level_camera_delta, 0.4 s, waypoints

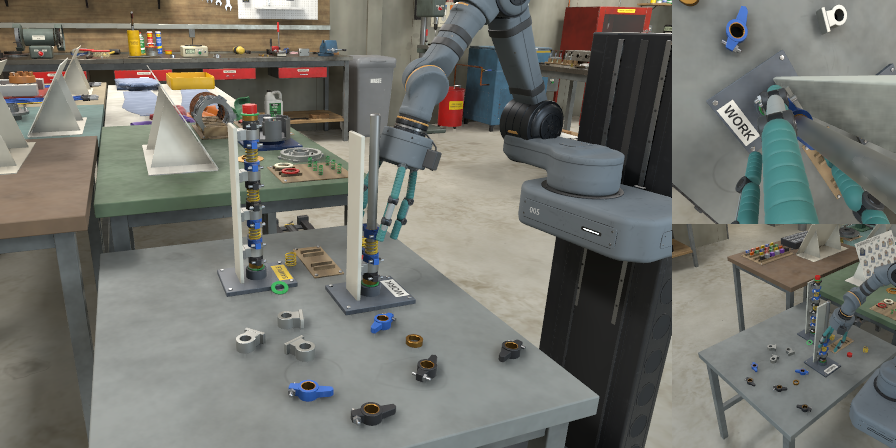R 87 388 1050, -28 95 -17, -80 -32 -50, 75. Base. Camera 529, 0 34 94, 100 -1 0

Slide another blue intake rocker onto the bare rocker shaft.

R503509502501500499497 B500500500
